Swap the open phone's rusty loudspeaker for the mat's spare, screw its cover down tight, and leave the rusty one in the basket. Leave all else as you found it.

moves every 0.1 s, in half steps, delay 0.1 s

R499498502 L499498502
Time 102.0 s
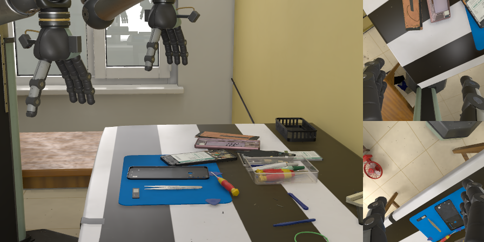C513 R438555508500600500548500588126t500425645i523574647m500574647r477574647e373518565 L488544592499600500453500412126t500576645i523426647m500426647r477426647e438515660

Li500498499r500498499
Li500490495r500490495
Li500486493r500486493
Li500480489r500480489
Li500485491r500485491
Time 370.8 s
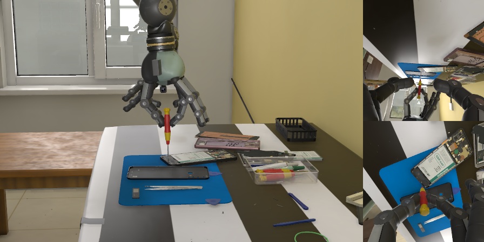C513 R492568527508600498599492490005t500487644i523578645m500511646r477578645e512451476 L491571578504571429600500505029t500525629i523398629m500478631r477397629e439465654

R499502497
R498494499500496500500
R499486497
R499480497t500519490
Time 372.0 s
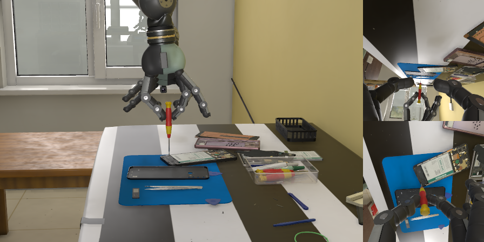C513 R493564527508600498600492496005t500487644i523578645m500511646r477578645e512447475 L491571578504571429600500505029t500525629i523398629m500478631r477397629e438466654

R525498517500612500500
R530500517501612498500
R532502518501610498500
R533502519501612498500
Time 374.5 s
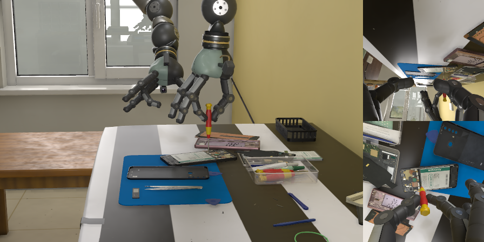C513 R515567539492600500407492463005t500487644i523578645m500511646r477578645e513464473 L491572578503571429600500505029t500525629i523398629m500478631r477397629e438466654

hold
R498498499
hold
hold
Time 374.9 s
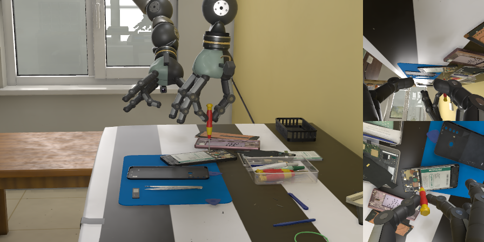C513 R516567539492600500407492463005t500487644i523578645m500511646r477578645e513464473 L491572578503571429600500505029t500525629i523398629m500478631r477397629e438466654

hold
hold
R499500497
R499502497
hold
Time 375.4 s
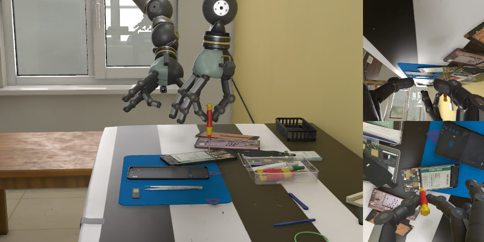C513 R516568539492600500407492463005t500487644i523578645m500511646r477578645e513464473 L491572578504571429600500505029t500525629i523398629m500478631r477397629e438466654

hold
hold
hold
R496500498
R498502499
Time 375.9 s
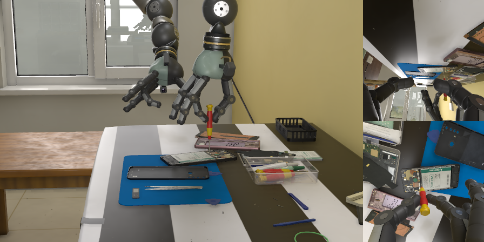C513 R516568539492600500407492463005t500487644i523578645m500511646r477578645e513464473 L491572578504571429600500505029t500525629i523398629m500478631r477397629e438466654

R498502499
R499502497
R498500495
R501498494
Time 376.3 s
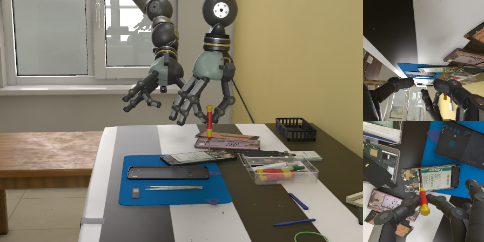C513 R516569539492600500407492463005t500487644i523578645m500511646r477578645e513465473 L491572578504571429600500505029t500525629i523398629m500478631r477397629e438466654

R501498492
R501498492
R501498494
R500496496
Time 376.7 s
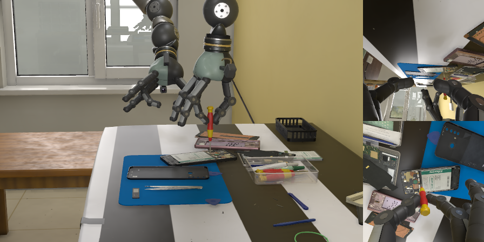C513 R516569538492600500407492463005t500487644i523578645m500511646r477578645e513465472 L491572578503571429600500505029t500525629i523398629m500478631r477397629e438466654

R499494497
R498490499
R498486499
R499484497
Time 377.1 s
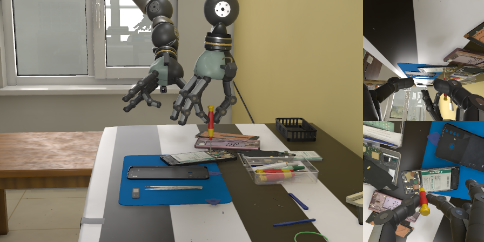C513 R516568538492600500407492463005t500487644i523578645m500511646r477578645e513464472 L491572578503571429600500505029t500525629i523398629m500478631r477397629e438466654

R499488497
hold
hold
hold
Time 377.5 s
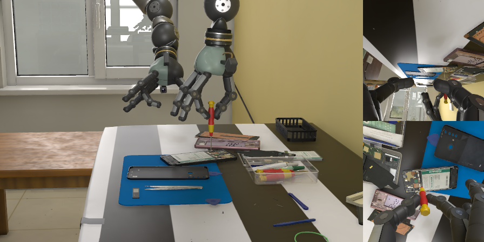C513 R516566537492600500407492463005t500487644i523578645m500511646r477578645e513463471 L491572578504571429600500505029t500525629i523398629m500478631r477397629e438466654

R488498493500546500500e502508481
R480496487500592500500e505508467
R474496480501610498500e506518455
R468496478501610498500e505526452
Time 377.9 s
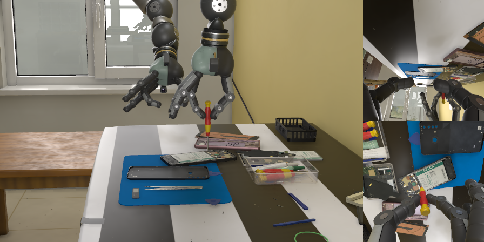C513 R514565536493600503400492506005t500487644i523578645m500511646r477578645e514464468 L491571578503571429600500505029t500525629i523398629m500478631r477397629e438465654

R463498474502610501500
R461496475502610501500
R459498474500610500500
R461500475500608500500e497524477
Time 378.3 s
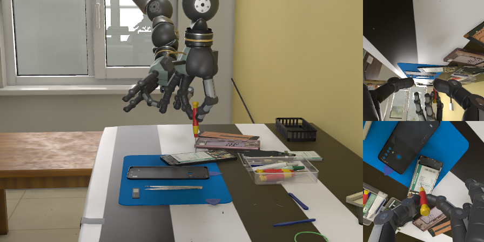C513 R506565531497600508437492577005t500487644i523578645m500511646r477578645e515471457 L491571578504571429600500505029t500525629i523398629m500478631r477397629e438466654

R461502475500610500500e500504485
R463502474500606500500e501498494
R466500477502606501500e501490503
R469502480502604501500e504472515
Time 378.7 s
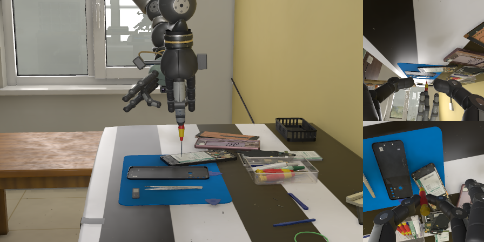C513 R499565526503600508512492599005t500487644i523578645m500511646r477578645e514474453 L491572578503571429600500505029t500525629i523398629m500478631r477397629e438466654

R477502483500606500500e505460528
R480502485500604500500e502480527
R486500492500574500500e500498515
R493500495500532500500
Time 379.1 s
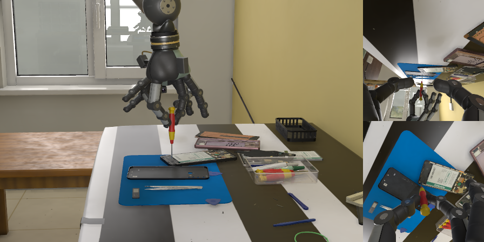C513 R494566523508600504577492564005t500487644i523578645m500511646r477578645e515468457 L491572579503571429600500505029t500525629i523398629m500478631r477397629e438466654

hold
hold
R500504496e500498500
R501508494e500494500
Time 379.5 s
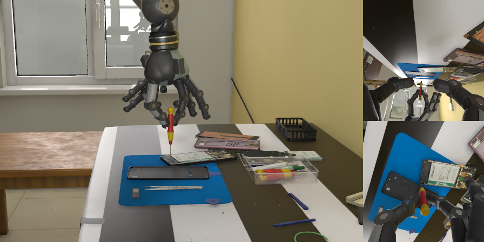C513 R494566522508600503581492558005t500487644i523578645m500511646r477578645e515469458 L491571578504571429600500505029t500525629i523398629m500478631r477397629e438466654

R502510496e501490503
R501508498e501488507
R499504497e501494503
R497504497e501496503
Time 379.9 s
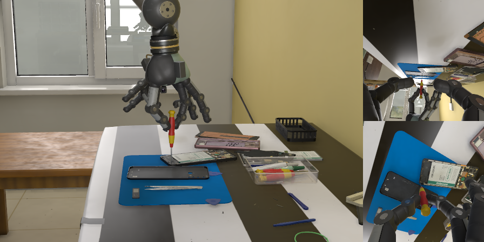C513 R494568522508600503581492558005t500488644i523578645m500511646r477578645e515466459 L491572578503571429600500505029t500525629i523398629m500478631r477397629e438466654

R499504497501502498500
hold
hold
R497498497
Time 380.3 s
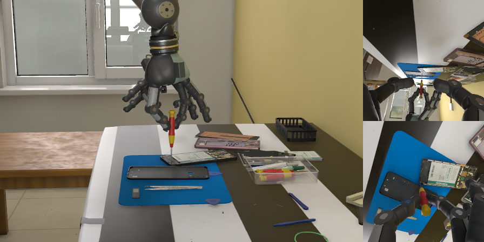C513 R494568522509600503581491558005t500488644i523578645m500511646r477578645e515465459 L491571578504571429600500505029t500525629i523398629m500478631r477397629e438466654

R497492497
hold
hold
hold
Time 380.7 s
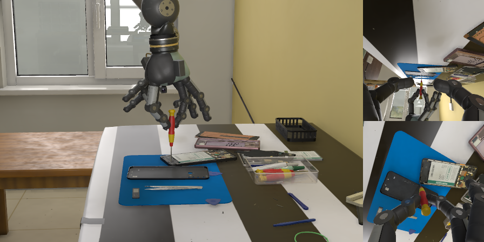C513 R494567522508600503581491558005t500488644i523578645m500511646r477578645e515465459 L491571578504571429600500505029t500525629i523398629m500478631r477397629e438466654

R500498500
R502500501
R500504500
R498506499
hold
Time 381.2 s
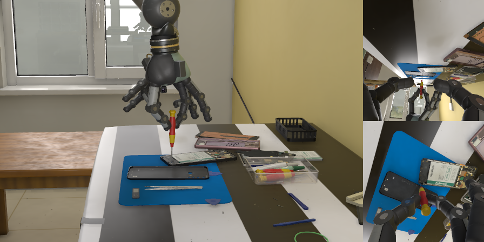C513 R494568522508600503581491558005t500488644i523578645m500511646r477578645e515465459 L491571578504571429600500505029t500525629i523398629m500478631r477397629e438466654

hold
R498504499
hold
R499504497
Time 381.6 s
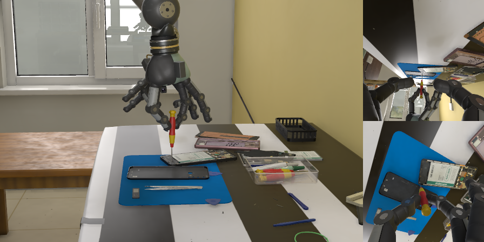C513 R494568522509600503581491558005t500488644i523578645m500511646r477578645e515466459 L491571578504571429600500505029t500525629i523398629m500478631r477397629e438466654

hold
hold
R497504497499452502500
R497504497499404502500
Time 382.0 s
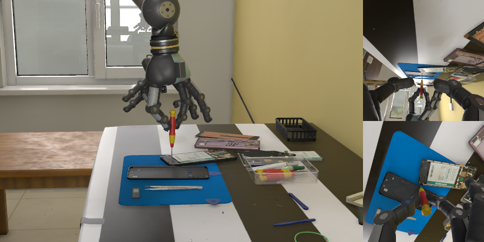C513 R494568522508600504579491561005t500488644i523578645m500511646r477578645e515466459 L491572578504571429600500505029t500525629i523398629m500478631r477397629e438466654

R499504497499384502500e503474488
R499504497500382500500
R497504497500382500500e501472498 Le503498499
R497504497499382502500
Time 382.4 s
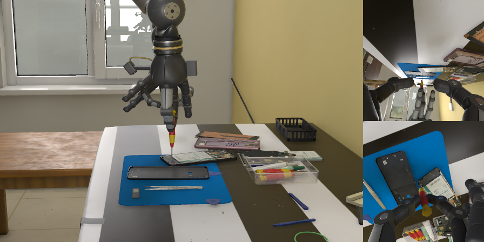C513 R494568523503600508506491599005t500488643i523578645m500511646r477578645e516461457 L491572578503571429600500505029t500525629i523398629m500478631r477397629e438466654

R497506497499382502500e499472513
R497504497500384500500
R500504496500382500500
R500504496497382501500t500517492m500470483e494470534
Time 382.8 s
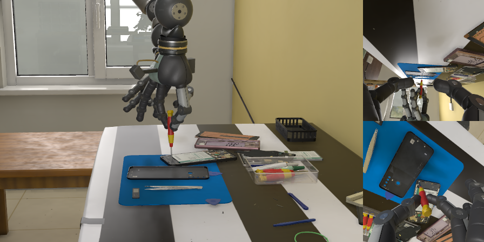C513 R494568522496600508428492569005t500488643i523578645m500511646r477578645e516454459 L491572578503571429600500505029t500525629i523398629m500478631r477397629e438466654

R499504497497382501500
R499504497500384500500e488466547
R500504496500384500500
R500504496500382500500e489484541
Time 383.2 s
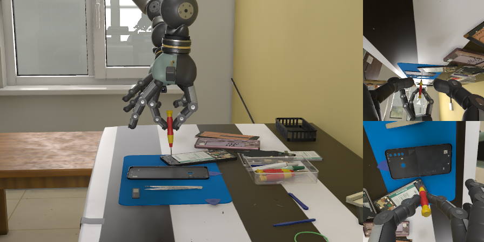C513 R494568522492600502401492490005t500488644i523578645m500511646r477578645e514446466 L491571579504571429600500505029t500525629i523398629m500478631r477397629e438466654

R499504497498382499500e495508526
R500504496498382499500e497512523
R500504496499382502500e496512520
R499504497499384502500e498516514
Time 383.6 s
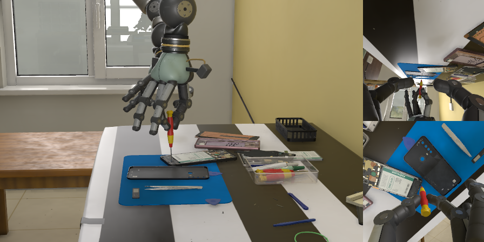C513 R494568522494600494444492417005t500488644i523578645m500511646r477578645e512445473 L491571578503571429600500505029t500525629i523398629m500478631r477397629e439466654

R498504499500382500500e501522509
R498506499500382500500e501520509
R498504499500384500500e503528497
R499504497500382500500e501522498
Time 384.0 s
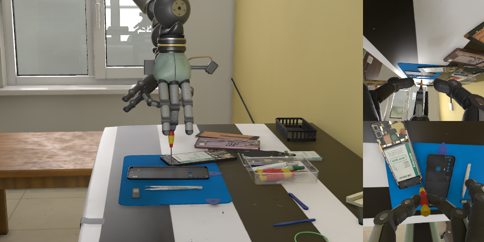C513 R494568522500600492528492404005t500488644i523578645m500511646r477578645e512447475 L491571578504571429600500505029t500525629i523398629m500478631r477397629e439465654

R499504497500382500500e502514496
R498504499500382500500
R499506497500384500500
R497504497498390499500
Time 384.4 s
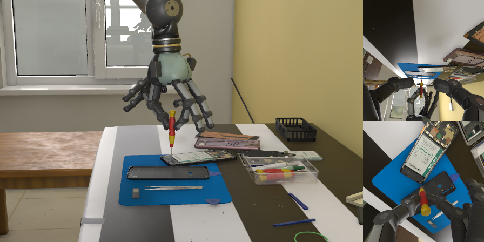C513 R495568522507600495591492460005t500488644i523578645m500511646r477578645e512449474 L491571578504571429600500505029t500525629i523398629m500478631r477397629e438466654

R497498497498432499500
R497494497500482500500
R499492497502542501500
R498492499502588501500
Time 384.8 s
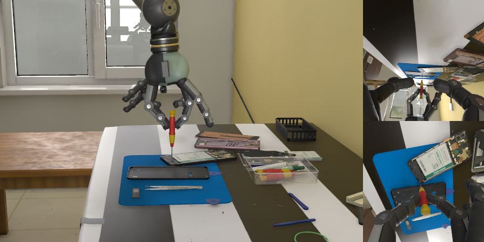C513 R494567522509600498599491493005t500488644i523578645m500511646r477578645e512444475 L491572579503571429600500505029t500525629i523398629m500478631r477397629e438466654

R498494499500608500500
R496498498500612500500
R496498498501614498500
R497498497501614498500
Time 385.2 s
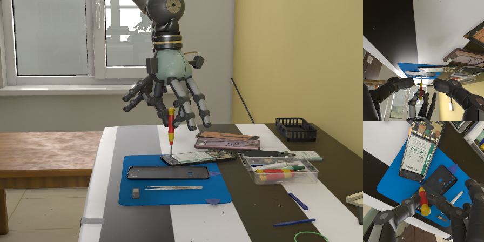C513 R494567522504600493564492424005t500488644i523578645m500511646r477578645e513450472 L491571579504571429600500505029t500525629i523398629m500478631r477397629e438466654

R499500497501612498500
R498500499500612500500e504518485
R498498499500612500500
R499498497500612500500
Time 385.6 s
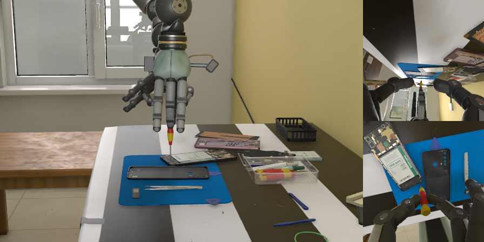C513 R494566522496600492485492401005t500488644i523578645m500511646r477578645e514456468 L491571578503571429600500505029t500525629i523398629m500478631r477397629e438466654

R497500497500612500500
R498500499501612498500
R498500499501614498500
R498498499500614500500e500530463
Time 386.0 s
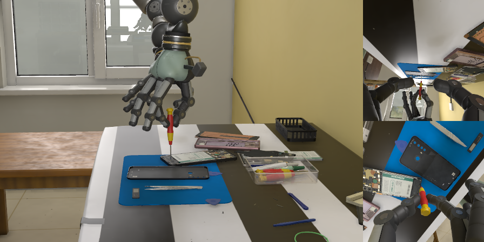C513 R494567522492600497417491445005t500488644i523578645m500511646r477578645e515463460 L491572578503571429600500505029t500525629i523398629m500478631r477397629e438466654

R499498497500612500500e501516468
R498498499501610498500e501500477
R496498498501614498500
R496498498502614501500
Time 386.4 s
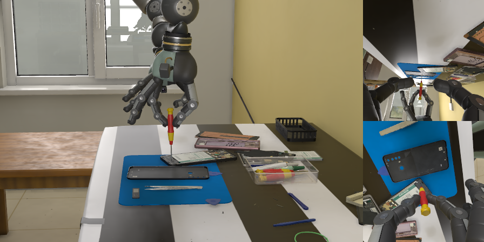C513 R494566522492600505404491526005t500488644i523578645m500511646r477578645e515467454 L491571578504571429600500505029t500525629i523398629m500478631r477397629e438466654

R497500497502612501500e499514478
R499500497501612498500e502494496
R498498499501612498500
R496498498502612501500
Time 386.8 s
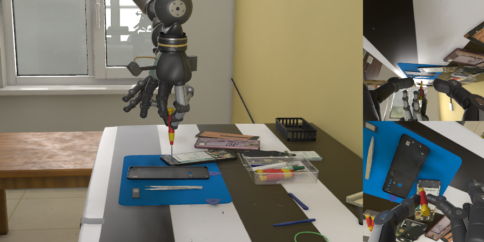C513 R494566522498600509456491589005t500488644i523578645m500511646r477578645e515469450 L491572578503571429600500505029t500525629i523398629m500478631r477397629e438466654

R499498497502610501500e496518505
R499498497501608498500e502486525
R496498498501608498500
R498498499501606498500e502486531
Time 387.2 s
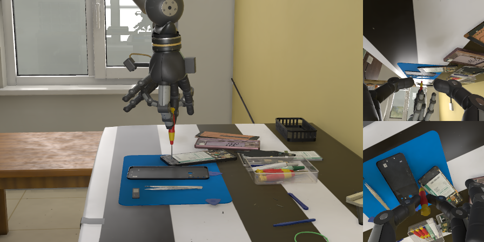C513 R494566522506599508535490593005t500488644i523578645m500511646r477578645e515471451 L491572578503571429600500505029t500525629i523398629m500478631r477397629e438466654

R497498501502572501500e502478527
R498498499500528500500
hold
hold
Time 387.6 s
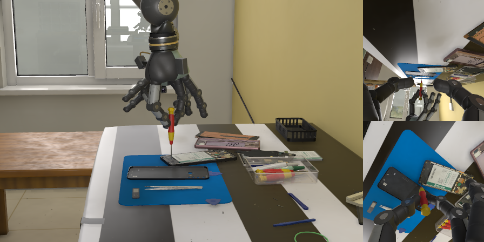C513 R494566522509600505571490570005t500488644i523578645m500511646r477578645e515468456 L491572579503571429600500505029t500525629i523398629m500478631r477397629e438466654

R500504496e501498498
R500508496e500492504
R499508497e501488509
R498508499e501488507
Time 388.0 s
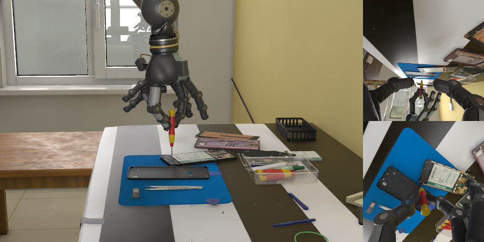C513 R494568522509599505570490570005t500488644i523578645m500511646r477578645e515468457 L491572578503571429600500505029t500525629i523398629m500478631r477397629e438466654

Re501494503
hold
hold
R497504497500502500500
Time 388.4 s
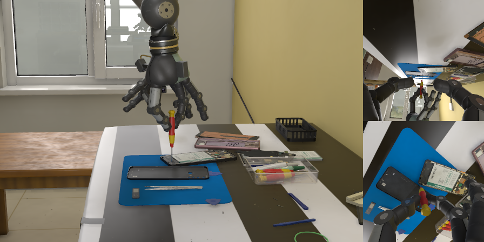C513 R494568522509599505570490570005t500488644i523578645m500511646r477578645e515466458 L491572578504571429600500505029t500525629i523398629m500478631r477397629e438466654

hold
hold
R497498497
R499492497
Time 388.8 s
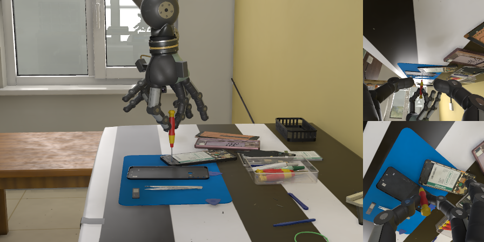C513 R494568522509599505571490570005t500488644i523578645m500511646r477578645e515466458 L491572578504571429600500505029t500525629i523398629m500478631r477397629e438466654

hold
hold
R496498498
hold
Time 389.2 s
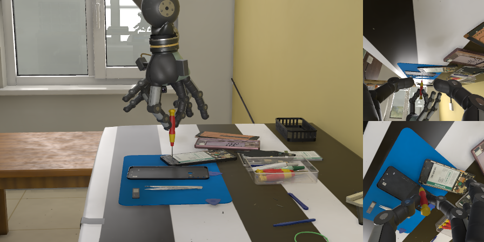C513 R494567522509599505571490570005t500488644i523578645m500511646r477578645e515465457 L491572578503571429600500505029t500525629i523398629m500478631r477397629e438466654

hold
R496500498
R496502498
R496504498
R498506499m500470482
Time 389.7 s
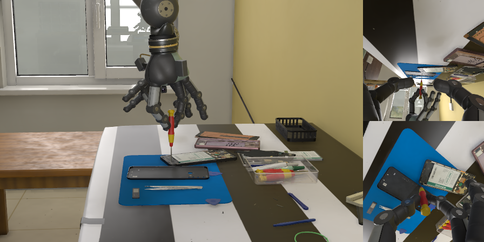C513 R494567522509599505571490570005t500488644i523578645m500511646r477578645e515466458 L491571578504571429600500505029t500525629i523398629m500478631r477397629e438466654

R498504499
hold
hold
R499504497500452500500e501492492
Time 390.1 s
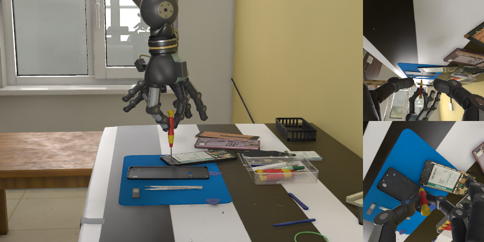C513 R494568522509599505571490570005t500488644i523578645m500511646r477578645e515466458 L491571578504571429600500505029t500525629i523398629m500478631r477397629e438466654

R500504496500402500500
R500504496500384500500e503474484
R502504496500384500500
R502504496499384502500e501472498 Le504500500
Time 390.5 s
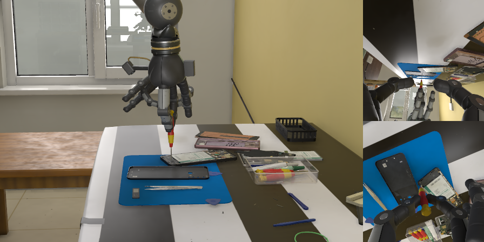C513 R494568522504599510512490599005t500488644i523578645m500511646r477578645e516462455 L491571578504571429600500505029t500525629i523398629m500478631r477397629e438466654

R502504496499382502500
R501504498500382500500
R501504498500382500500e497466527
R501504498499384502500
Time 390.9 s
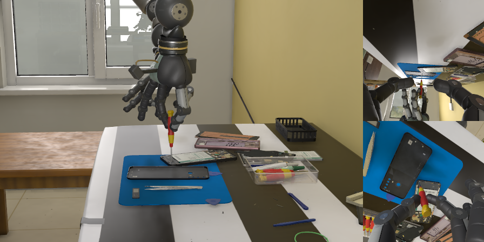C513 R494568522495599509432490573005t500488644i523578645m500511646r477578645e516456456 L491571578504571429600500505029t500525629i523398629m500478631r477397629e439465654

R501504498499384502500
R499504497500384500500
R499504497500384500500e486466557
R499504497498382499500 Le494508499
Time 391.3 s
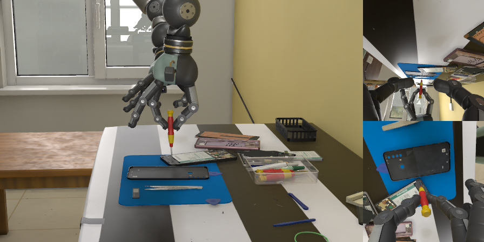C513 R494568522490599502401490496005t500488644i523578645m500511646r477578645e515448464 L491572578504571429600500505029t500525629i523398629m500478631r477397629e439465654

R501504498498382499500e487488545
R498504499499384502500e496514524 Le500502500
R498504499499384502500e499522517
R499504497500382500500e500524515
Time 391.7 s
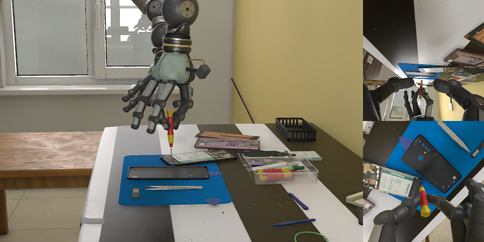C513 R494568522492599494439490421005t500488644i523578645m500511646r477578645e512444473 L491571579504571429600500505029t500525629i523398629m500478631r477397629e438467654

R497504497500384500500e499522513
R497504497498382499500e498514514
R494504498498382499500e500530504
R494504498500382500500e502524501 Le502502501
